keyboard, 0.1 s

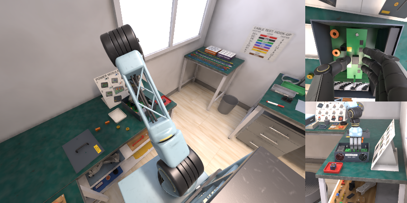R -149 782 759, -1 100 0, 69 1 72, 31, tips 0 -27 175, 30 27 178, 0 27 178, -30 27 178. Camera 862, 0 73 69, 100 0 0

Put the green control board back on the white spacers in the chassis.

> z12 thumb 0 -3 1 index 0 1 0 middle 0 1 0 ring 0 1 0
